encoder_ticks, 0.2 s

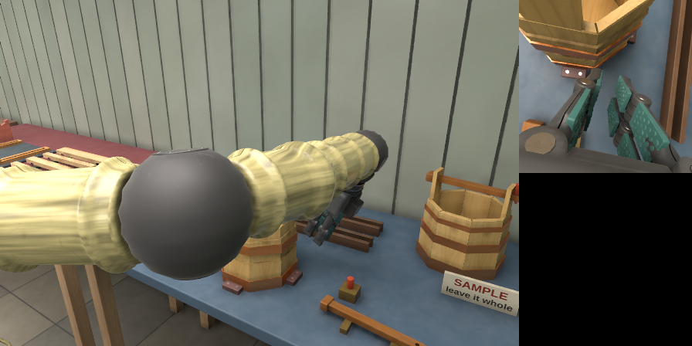R joints 105 54 65 81 126 75 -84, 819 -370 116, -9 41 -91, 98 22 0, 19. Torso joints 592. Camera 273 -903 563, 54 75 -37, 80 -59 -3
3246,2664,2784,2972,3484,2904,1087,19,592

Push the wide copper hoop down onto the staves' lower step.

3234,2702,2799,2978,3525,2948,1006,19,592
